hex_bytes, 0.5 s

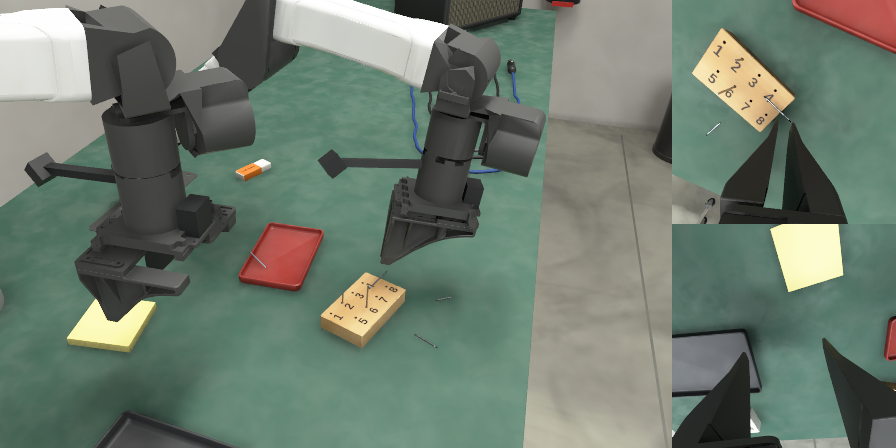R -204 408 476, 1 100 -4, 26 3 96, 75. L 66 468 613, -14 98 -12, 6 13 99, 13. Camera 523, 0 57 82, 100 -1 0

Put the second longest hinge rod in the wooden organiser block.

8008008008008008000007DE83380E99691744DD46
